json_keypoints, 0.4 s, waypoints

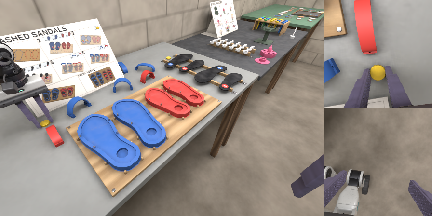R 339 -270 120, 0 0 -100, 0 -100 0, 128. L 423 555 15, 0 0 -100, -86 50 0, 30. Base. Camera 151 22 437, 72 20 -66, 26 -96 0
{"right": {"points": [339.4, -270.3, 240.1, 339.3, -196.2, 120.1, 339.3, -344.2, 120.0]}, "left": {"points": [422.6, 555.2, 135.0, 401.1, 567.4, 14.9, 444.5, 542.2, 15.0]}, "base": [0.0, 0.0, 0.000]}

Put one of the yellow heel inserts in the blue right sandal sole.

{"left": {"points": [425.2, 538.3, 188.6, 415.7, 542.1, 68.6, 433.7, 533.0, 68.6]}, "base": [0.1, 0.0, 0.000]}
